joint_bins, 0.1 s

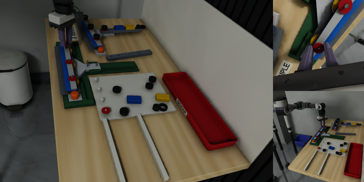R joints -101 82 90 125 96 94 20, 552 244 64, 1 -1 -100, -69 -72 0, 26. Torso joints 638. Base. Camera 512 -601 536, 31 71 -64, 95 -29 15

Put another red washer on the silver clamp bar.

128 127 130 128 130 127 128 46 128 128 128 128
